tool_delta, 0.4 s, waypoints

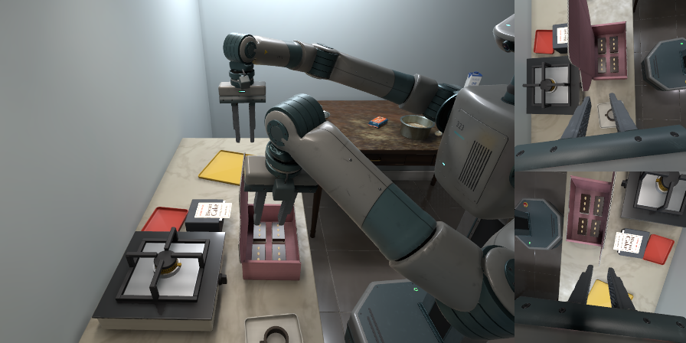R -43 427 835, 1 100 -1, -100 1 2, 32. L 19 438 485, -13 96 26, 99 11 10, 40. Base. Camera 740, -1 55 83, 100 1 0

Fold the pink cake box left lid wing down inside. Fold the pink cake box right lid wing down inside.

R496501501499499500500 L552434511485470512492 B500500500
